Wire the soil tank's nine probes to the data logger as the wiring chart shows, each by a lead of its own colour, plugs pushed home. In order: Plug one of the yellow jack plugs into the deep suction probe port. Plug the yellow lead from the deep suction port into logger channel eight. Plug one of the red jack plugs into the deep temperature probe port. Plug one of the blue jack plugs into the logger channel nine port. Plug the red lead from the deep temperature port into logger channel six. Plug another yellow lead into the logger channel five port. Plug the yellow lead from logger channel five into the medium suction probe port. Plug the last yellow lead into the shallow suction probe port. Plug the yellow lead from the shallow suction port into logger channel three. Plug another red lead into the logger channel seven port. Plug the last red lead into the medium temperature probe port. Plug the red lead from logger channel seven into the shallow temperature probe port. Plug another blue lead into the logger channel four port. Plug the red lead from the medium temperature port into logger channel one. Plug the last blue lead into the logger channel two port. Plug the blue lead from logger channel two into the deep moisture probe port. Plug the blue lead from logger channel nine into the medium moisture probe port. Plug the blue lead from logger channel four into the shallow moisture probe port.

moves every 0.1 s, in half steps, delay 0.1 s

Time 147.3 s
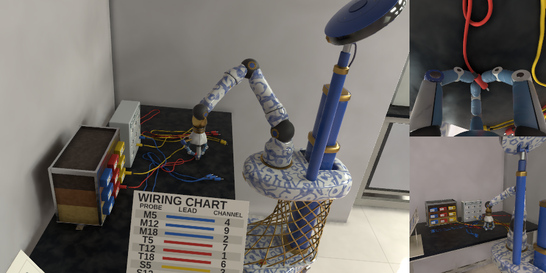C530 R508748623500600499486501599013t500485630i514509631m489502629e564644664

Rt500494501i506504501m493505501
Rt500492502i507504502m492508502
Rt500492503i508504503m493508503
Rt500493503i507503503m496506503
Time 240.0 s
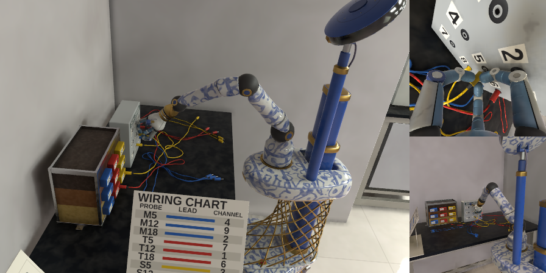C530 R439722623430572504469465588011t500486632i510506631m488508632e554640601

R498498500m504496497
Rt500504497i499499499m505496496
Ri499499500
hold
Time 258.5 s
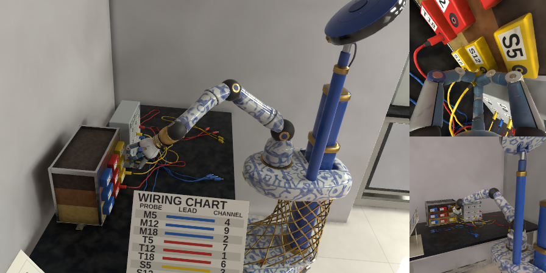C530 R436719563424565503471462588006t500486632i505502627m489508632e539653616

Rm512489489
R498498498500500504500
Ri500500501m511489489
hold
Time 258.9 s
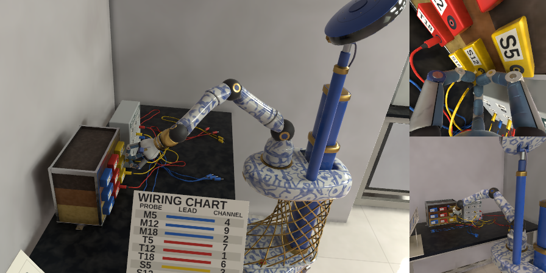C530 R436718563420561504474460588006t500486633i505503628m489508632e539652615

hold
R500498500t500505496m506494495
R502498502500500502500t500499500i499500500m501500500
R502500500500500508500i501500500m499500500
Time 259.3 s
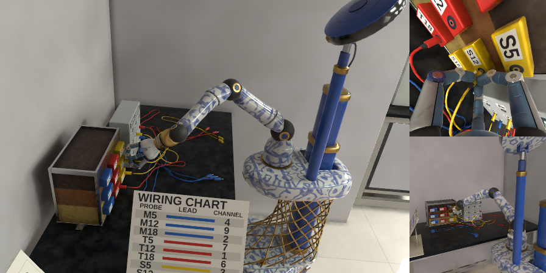C530 R436718563420560504474460588007t500486633i505503628m489508633e539652615

R502502500500500512500t500498500i502501500m498501500
R502504500500500516500t500498500i503502500m497501500
R504506500500498516500t500497500i503502500m497501500
R504506500500498516500t500496500i503502500m497502500
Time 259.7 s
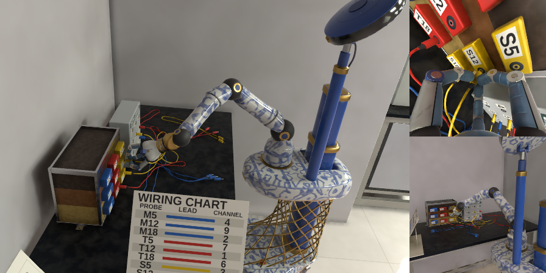C530 R436719564415552504478458588011t500484633i507504628m486510633e540651614

R502504500500500516500t500498500i506503502m498500500
R502506500500500516500i506504504
R502506498500500516500i505503504
R502504500500500516500i504502503
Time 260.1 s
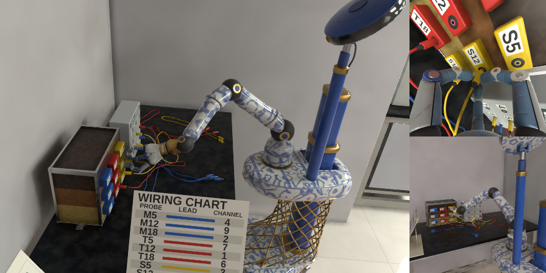C530 R436720564409542504483455588019t500481633i513507631m484510633e540652614

R502504500500500514500
R502502500500500510500
Ri501501500
hold
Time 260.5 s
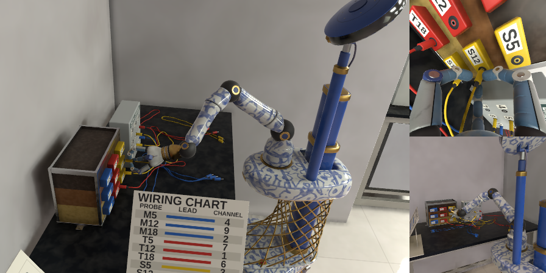C530 R436720564406534504487454588021t500481633i516509633m484510633e539653613

Rt500503500i497499500m502498500
Rt500505500i496498500m504497500
Rt500505500i496498500m504497500
Rt500504500i496497500m505497500
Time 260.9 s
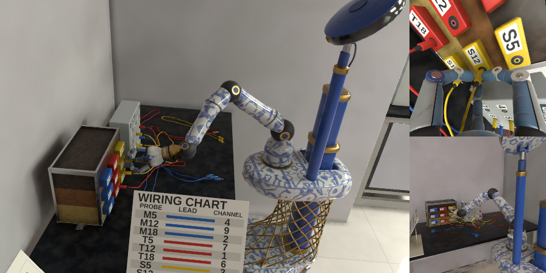C530 R436720564406534504487453588015t500485633i513508633m486508633e539653613

Rt500504500i496497500m505497500
Rt500500499i499500499m501499499
Rt500506495i491495493m509495492
Rt500512490i483491485m517491484
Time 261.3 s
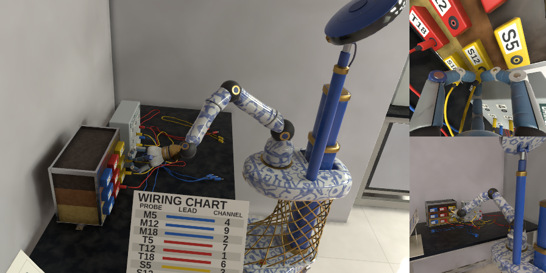C530 R437720564406534504487453588011t500487633i512507633m488506634e539653613

R498500500t500514490i481489483m519490483
R494502500t500514490i479488481m520489482
R486504500i478488480
R480504500
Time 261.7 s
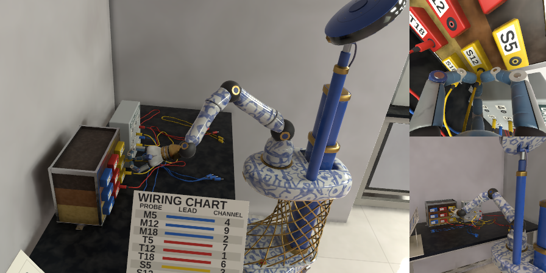C530 R436719564406533504487453588009t500489631i512507632m489506631e539654613

R476504500m520489483
R474504502i479488482
R470506502
R468504502
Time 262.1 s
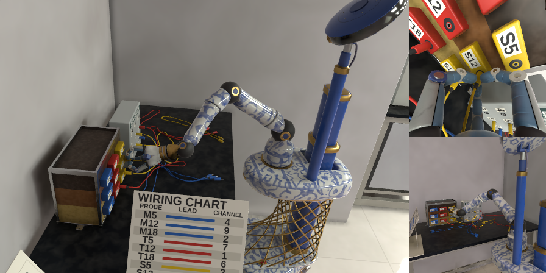C530 R434719564406534504487453588009t500489630i511507630m488505631e538655613

R466504502
R468504502i481488486
R476506502t500511493i487491492m519492488
R486506502t500504498i495497499m508497497
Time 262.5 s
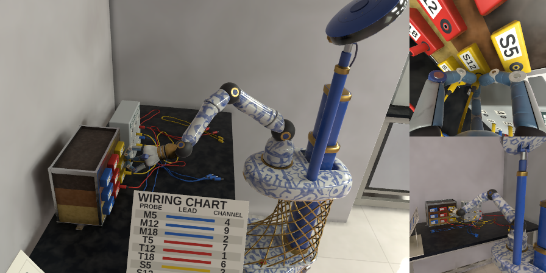C530 R432719564406534504487453588008t500489630i508506626m486504631e537656612

R496506502t500499500i500500501m501500500
R502506502t500499500i501501501m500501500
R506506502t500499500i502501501m499501500
R506504500t500498500i502501501m499501500
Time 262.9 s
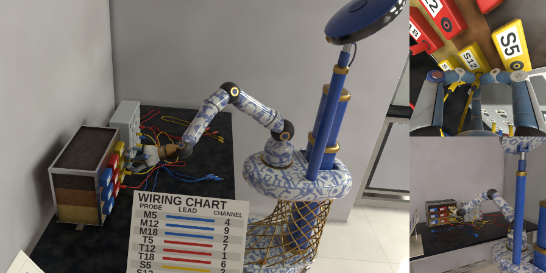C530 R433720564406534504487453588011t500486631i510507627m485505631e538655612

Rt500496500i502502500m497502500
Ri502502500
hold
Rt500498500i502501502m499502500
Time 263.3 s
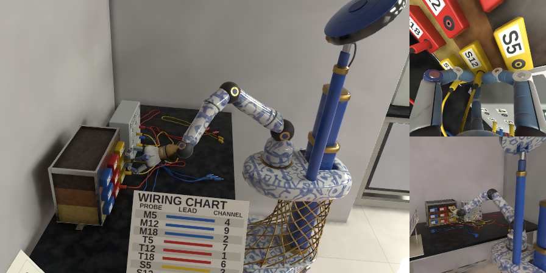C530 R434720564406534504487453588019t500483631i513509628m483506631e538655613

Rt500498501i503501503m500503501
Rt500498501i503501503
Ri503501502m500502501
Rt500499501i502500502
Ri501500501
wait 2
R520490498
R540480498
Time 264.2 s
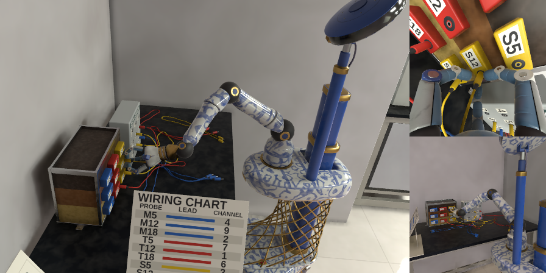C530 R434720564406534504487453588024t500480633i517510632m483510632e538655612

R548464500e528462512
R550454504500498498500e536454518
R554454520500488490500e554438536
R560462538502476482500e574426555
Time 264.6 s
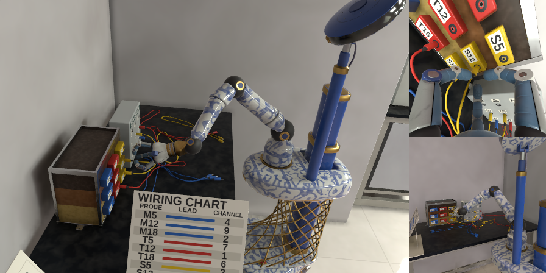C530 R445712563406535502485454587024t500480633i517510632m483510632e547643617

R560486560504464474500e582430569
R559510572508456468500e581442573
R555522576510452466500e574458561
R555524576512450466500e566468544
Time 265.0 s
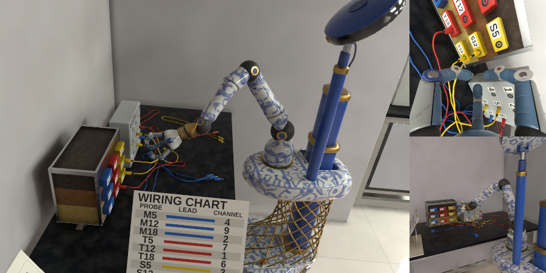C530 R456710573414549482458456580024t500480633i517510632m483510632e560633628

R557524578514450466500
R555522578518450468500
R555520578520450470500
R555520578522450470500
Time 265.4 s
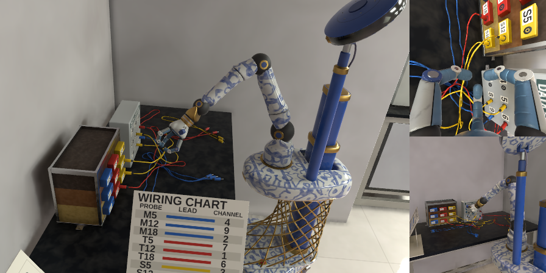C530 R468714587438567461425462554024t500480633i517510632m483510632e572627635

R555522578524450472500
R557524578526448476500
R559524580524446482500
R561524584520444486500
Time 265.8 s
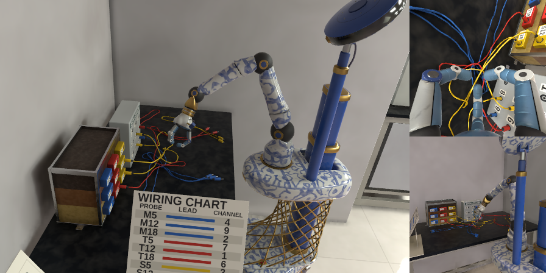C530 R481719602467583455406472517024t500480633i517510632m483510632e573627637

R563524584514442490500
R565526584508440494500
R567528586502438496500
R565526586498438496500
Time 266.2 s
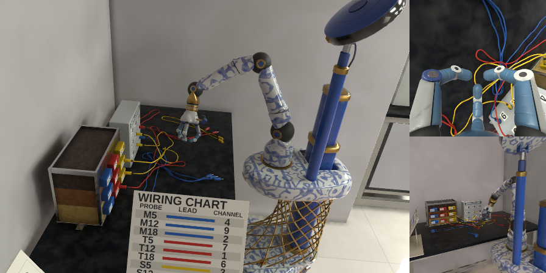C530 R497725622493589455408476469024t500480633i517510632m483510632e573630646

R565526586498440496500
R567528586496440496500
R565526584496440494500
R565526584496440494500
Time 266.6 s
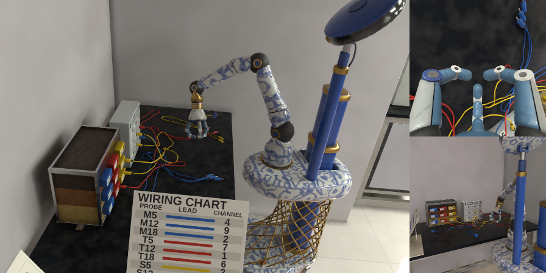C530 R510730637510588453426475437024t500480633i517510632m483510632e572633654

R561524580498444494500
R554522570498448494500
R540516554498460496500
R528510538500472498500
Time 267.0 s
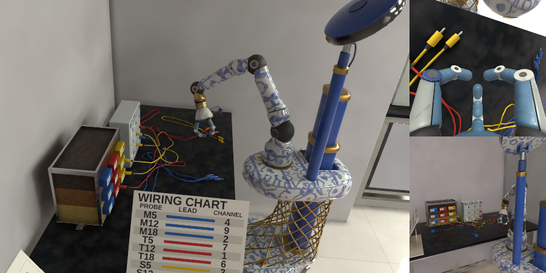C530 R524736654532586460459474412024t500480633i517510632m483510632e571638662

R516506520500484498500
hold
R500500502
hold
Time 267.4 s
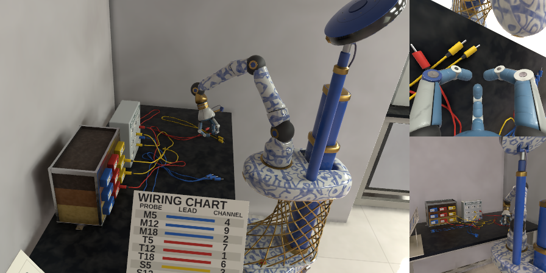C530 R527737658536586463468474409024t500480633i517510632m483510632e571639663

hold
hold
R506500500504508504500t500497500i502501500m497502500
R512502500510518508500
R516502500516526514500i502501500
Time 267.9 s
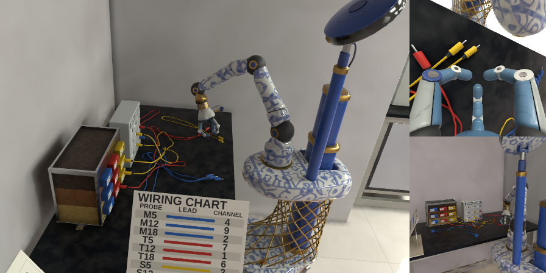C530 R528737658535586463466475409025t500479633i518510632m482510633e572638663

R520504500520532516500
R524504500524538518500
R526504500526540518500
R526504500530542516500
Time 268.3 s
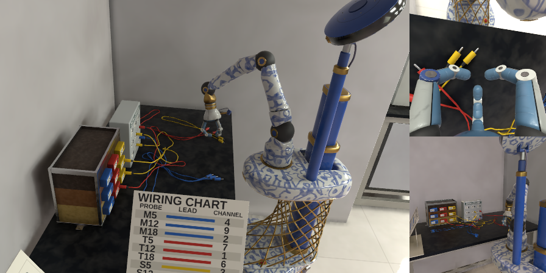C530 R531738658518594470448484416030t500477633i520511632m480512633e581629654

R524504498530542514500
R522504498530540510500
R522506498528538508500
R514522500522526504500
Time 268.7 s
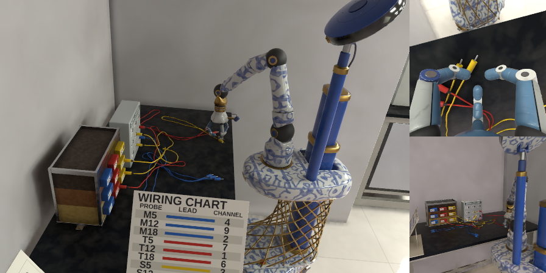C530 R537740659502600492423496437030t500477633i520511632m480512633e591621637

R508538500512514502500
R502542500506506500500
R502532500502502500500t500504500i498499500m502499500
R500520500t500506500i493496500m507496500
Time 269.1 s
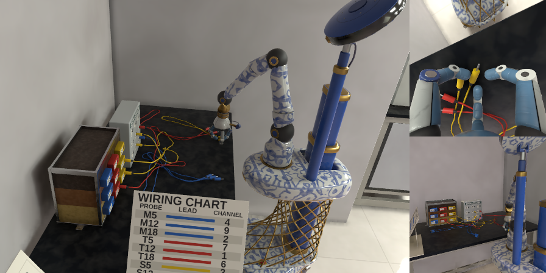C530 R538747659500600500417500445030t500477633i520511632m480512633e588622639

Ri491495500m509495500
Rt500503501i497498501m504498501
Rt500498501i497498501m497501501
Rt500501499i498499499m502498498
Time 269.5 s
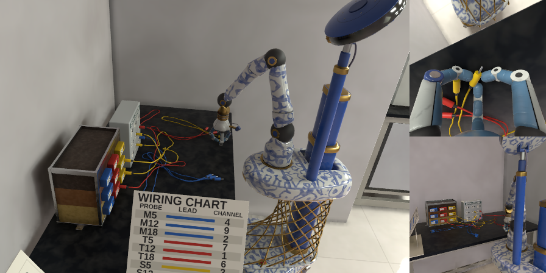C530 R538748659500600500416500445017t500482632i513507632m486509632e587623640

Rt500504497i495497496m507495496
Rt500507496i492495494m511493493
Rm509494495
R500504500t500507497i495495497
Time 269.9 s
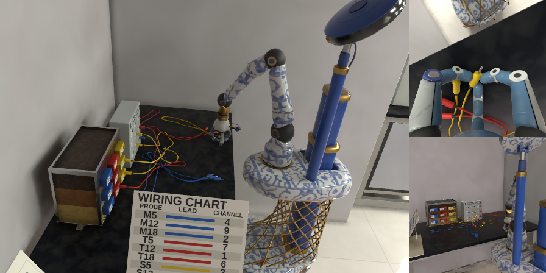C530 R538749659500600500416500445010t500483631i508506629m491507629e587623640

Ri497495499m502495499
hold
Ri498494498
hold
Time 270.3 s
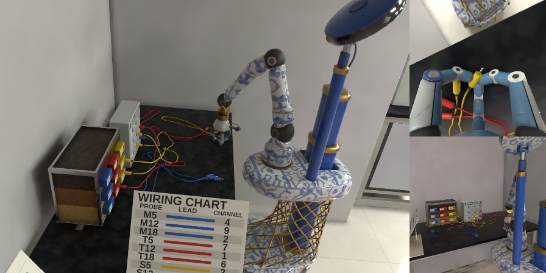C530 R538749659500600500416500445009t500483631i507506630m492507629e587623640

R500500500
R500480500i498493497m501494498
R500454498
R496438494500508500500t500509495m501494498
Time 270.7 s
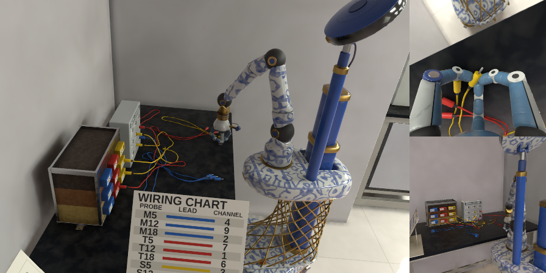C530 R538747659500600500416500445009t500482632i508506630m492506630e588622639

R486440488500518500500
R472466474500534500500
R460492464500548500500
R454508458498558502500t500508495i499493497m500494498
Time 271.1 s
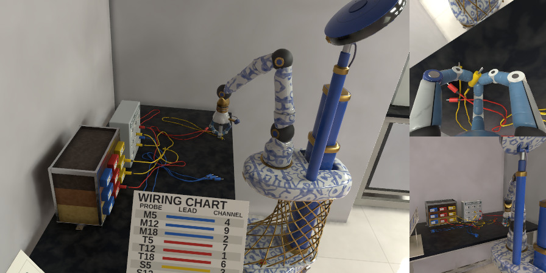C530 R535736656500600501410500457009t500482632i507506630m492506630e593620632

R454510458500560502500
R454510456500560502500
R454512454500558502500
R456516448500552504500i500492498
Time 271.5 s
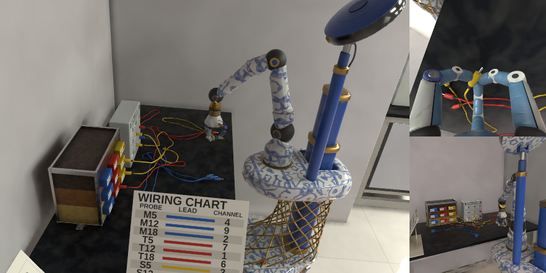C530 R526738647501600501400501499009t500482632i508506630m492506630e586622634

R460520442500542504500
R468524438498524502500m499494499
R478528440e464514502
R486532454
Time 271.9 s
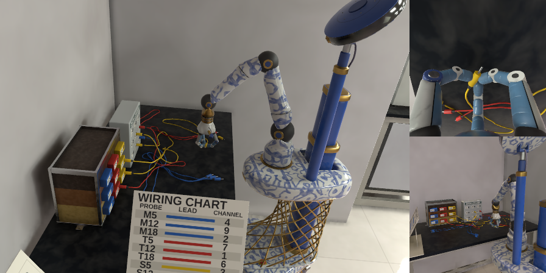C530 R517742635501600500404501529009t500482632i508505630m492506630e577625634

R492532470t500507496i499496498m500497499
R496520484t500502499i500498500m500498500
R498506494t500499500i501500500m499500500
Ri502500500m499501500
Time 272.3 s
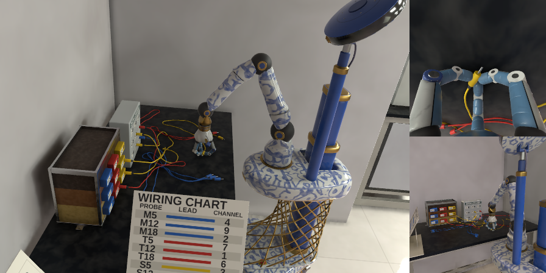C530 R515748628501600500404501530010t500482632i508506630m491506630e571627634

Rt500498500i502501500m498501500
Rt500498500i503501500m497501500
Rt500494501i508504501m492503501
Rt500493501i510505501m489504501
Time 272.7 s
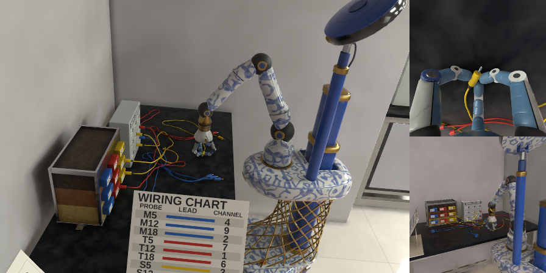C530 R515748628500600500404500529015t500479632i511507630m489508630e571627634

Rt500493502i508504502m492503502
Rt500495501
R500498502t500502501i500500501m501500501
R500482502t500505501
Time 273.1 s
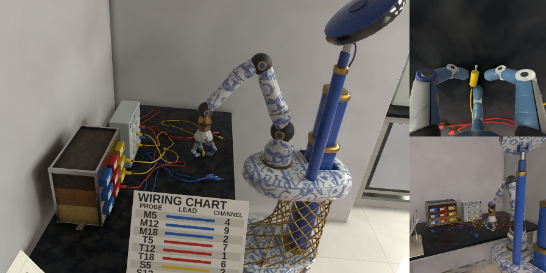C530 R515748628500600500404500529031t500474632i519511632m481511632e571627634

R500464502498496502500t500506500i499499500
R496464508490486510500t500504498i496498498m503498498
R492476516482476516500t500502499i499499500m500499500
R488484520474470518500t500502499i497498499m503498499
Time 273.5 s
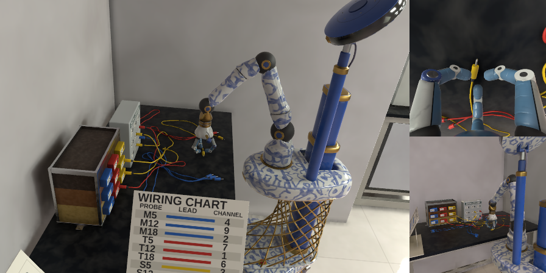C530 R514742629495600495403496523024t500479632i517510632m483510631e578624635

R486488522470466518500t500500501i501501501m499501501
R486490524468464518500m499501501
R486492524468464516500i502501501e507522582
R486492522470468514500
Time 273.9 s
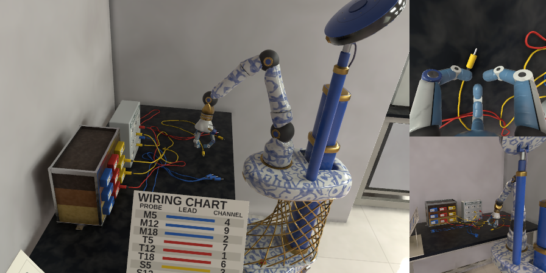C530 R511739633486596475401486503023t500480632i517510632m483510632e581625643

R488494520474472510500
R490496512478478506500
R492498510484486504500
R496498506492494502500
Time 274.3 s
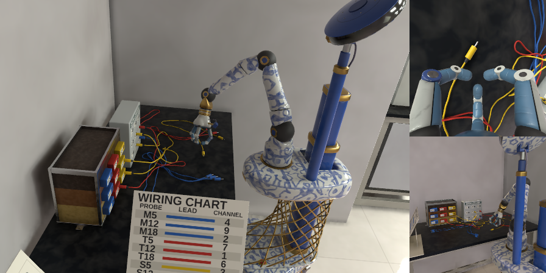C530 R508737636485587453404476486025t500480633i518510633m482510632e581632661

R500498502498498502500
hold
hold
R508508488500488498500
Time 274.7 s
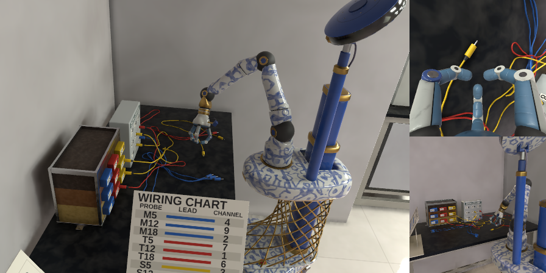C530 R508737637485586451405474484025t500480633i518510633m482510632e581633661

R518514476500476498500
R522518470498470500500
R524520468498468500500
R522524470500468500500
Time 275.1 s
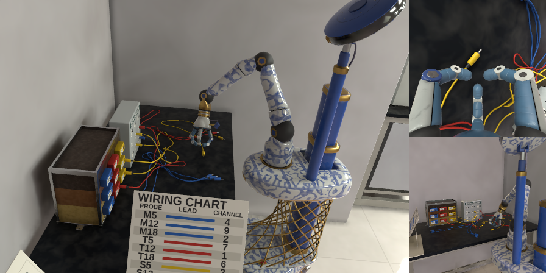C530 R511739633492586449408474471025t500480633i518510633m482510632e579634663

R520526474500472500500
R514528482500482498500
R506528494t500503500i498499500m502499500
R500520498t500505500i496498500m504497500
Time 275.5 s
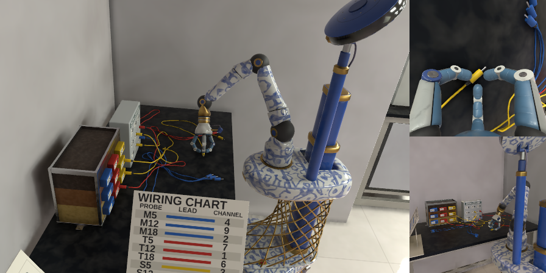C530 R515745627502585448415474454025t500480633i518510633m482510632e575638664

R500516500m502497501
Rt500503501i496497500m502496501
R498516498t500503501i500499500m502496501
Rt500499501i498499499m499498500
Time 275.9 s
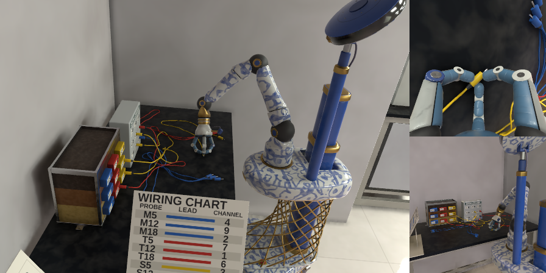C530 R515746627503586449415475453017t500485631i516509633m488510632e574638664

Rt500500499i495497497m500497498
Rm501496498
hold
Rm500497500
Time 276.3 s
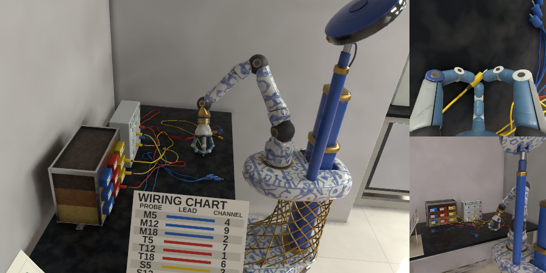C530 R515746627503586449415475453015t500485630i516509632m490509630e573638664

Rt500501501
R498512498
R500494498
R498470498
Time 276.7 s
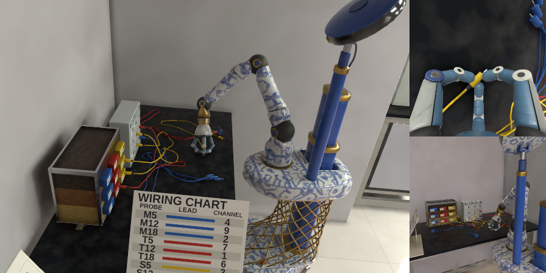C530 R515746627503586449415476453015t500485631i515509632m489509630e573638664

R492444490496506502500i498499499m501499499
R484432480492514502500t500501499i500500501m501500499
R464436460486530502500m502499499
R446442440480544502500t500503499i498499500m503498499
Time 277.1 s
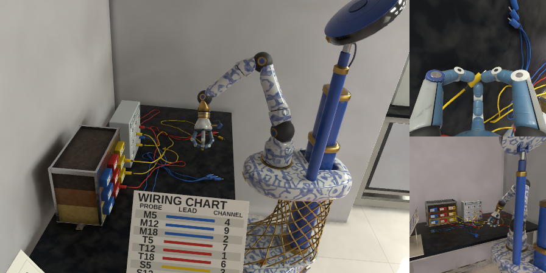C530 R512735624498584446412473461014t500485631i513508632m488508631e578634660

R438448430478550504500i497498499m503497498
R435450426478552506500
R435450426478554510500m504497497e516488486
R433448424478554514500t500503498
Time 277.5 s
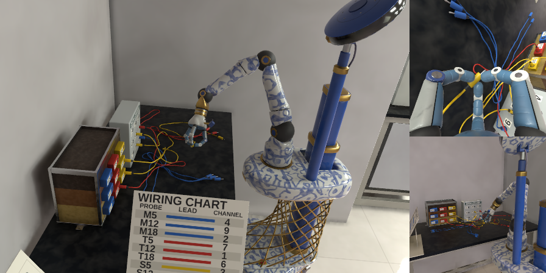C530 R497722607472574439406467504013t500485632i513507632m488508631e581629655

R435448424478554516500
R433450424480554516500
R433450424484554516500
R433448422486554516500
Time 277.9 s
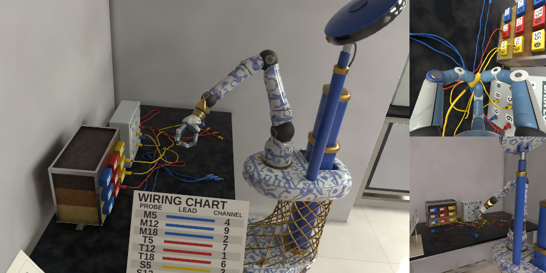C530 R483712594446564445416462539013t500486632i513507632m489508631e582628652

R431448418492556514500
R429446420496558508500e465486406
R433444424498554502500e465490400
R442450432502548496500
